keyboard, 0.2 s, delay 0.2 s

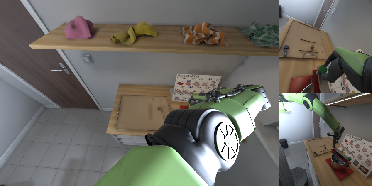R 450 682 409, 0 100 -1, -80 0 60, 11, tips 12 29 124, 16 65 125, 6 45 69, -10 41 61. Base. Head -41 53. Camera 875, 0 80 61, 100 0 0

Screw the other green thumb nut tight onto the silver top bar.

> z8 thumb 0 -3 0 index 0 4 0
